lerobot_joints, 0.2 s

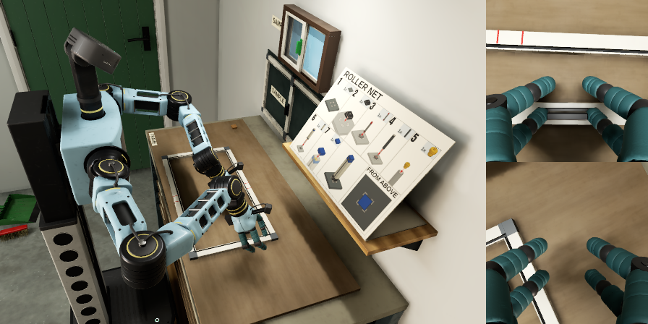R joints 76 85 -80 128 -120 78 -18, 458 -367 101, 42 -20 -88, -43 -90 0, 37, tips 19 -26 131, 19 27 131, -19 27 131, -19 -27 131. L joints 84 -3 -97 87 -126 85 5, 476 -108 51, 50 1 -87, 2 -100 0, 24, tips 19 22 129, 19 -19 129, -19 -27 131, -19 29 131. Torso joints 655. Base. Camera 122 -1026 937, 30 74 -60, 94 -34 6
{"right_j1.pos": 76.1, "right_j2.pos": 85.3, "right_j3.pos": -79.9, "right_j4.pos": 128.2, "right_j5.pos": -119.6, "right_j6.pos": 78.0, "right_j7.pos": -18.3, "right_grip.pos": 33, "right_thumb_x.pos": 18.6, "right_thumb_y.pos": -26.3, "right_thumb_z.pos": 131.4, "right_index_x.pos": 18.6, "right_index_y.pos": 26.8, "right_index_z.pos": 131.3, "right_middle_x.pos": -18.6, "right_middle_y.pos": 26.8, "right_middle_z.pos": 131.2, "right_ring_x.pos": -18.6, "right_ring_y.pos": -27.0, "right_ring_z.pos": 130.7, "left_j1.pos": 83.6, "left_j2.pos": -3.3, "left_j3.pos": -97.4, "left_j4.pos": 86.8, "left_j5.pos": -126.3, "left_j6.pos": 84.7, "left_j7.pos": 5.4, "left_grip.pos": 22, "left_thumb_x.pos": 18.9, "left_thumb_y.pos": 22.0, "left_thumb_z.pos": 129.5, "left_index_x.pos": 18.6, "left_index_y.pos": -18.7, "left_index_z.pos": 129.0, "left_middle_x.pos": -18.6, "left_middle_y.pos": -27.4, "left_middle_z.pos": 130.6, "left_ring_x.pos": -18.6, "left_ring_y.pos": 28.5, "left_ring_z.pos": 131.0, "t1.pos": 655.1, "forward.pos": 0.0, "left.pos": 0.0, "turn_left.pos": 0.0}

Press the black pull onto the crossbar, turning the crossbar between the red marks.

{"right_j1.pos": 76.1, "right_j2.pos": 85.3, "right_j3.pos": -79.9, "right_j4.pos": 128.2, "right_j5.pos": -119.7, "right_j6.pos": 78.1, "right_j7.pos": -18.2, "right_grip.pos": 33, "right_thumb_x.pos": 18.6, "right_thumb_y.pos": -26.2, "right_thumb_z.pos": 131.4, "right_index_x.pos": 18.6, "right_index_y.pos": 26.7, "right_index_z.pos": 131.4, "right_middle_x.pos": -18.6, "right_middle_y.pos": 26.7, "right_middle_z.pos": 131.3, "right_ring_x.pos": -18.6, "right_ring_y.pos": -27.1, "right_ring_z.pos": 130.7, "left_j1.pos": 85.5, "left_j2.pos": -1.1, "left_j3.pos": -95.9, "left_j4.pos": 90.1, "left_j5.pos": -124.7, "left_j6.pos": 84.7, "left_j7.pos": 2.3, "left_grip.pos": 0, "left_thumb_x.pos": 18.9, "left_thumb_y.pos": 4.0, "left_thumb_z.pos": 122.5, "left_index_x.pos": 18.6, "left_index_y.pos": 6.3, "left_index_z.pos": 117.0, "left_middle_x.pos": -18.6, "left_middle_y.pos": 7.7, "left_middle_z.pos": 115.6, "left_ring_x.pos": -18.6, "left_ring_y.pos": -6.5, "left_ring_z.pos": 116.0, "t1.pos": 655.1, "forward.pos": 0.0, "left.pos": 0.0, "turn_left.pos": 0.0}
